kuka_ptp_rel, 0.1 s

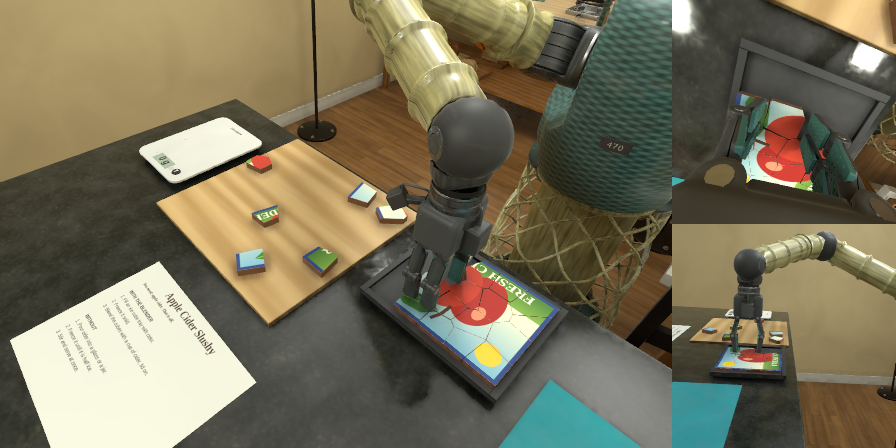R joints 119 33 63 93 -66 -79 -32, 793 -121 44, 0 1 -100, -99 11 0, 56. Torso joints 594. Camera 1183 5 505, -58 -46 -68, -62 78 0

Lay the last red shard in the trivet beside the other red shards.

PTP_REL {A1 0.26, A2 0.20, A3 -0.01, A4 0.01, A5 0.13, A6 -0.22, A7 -0.19}
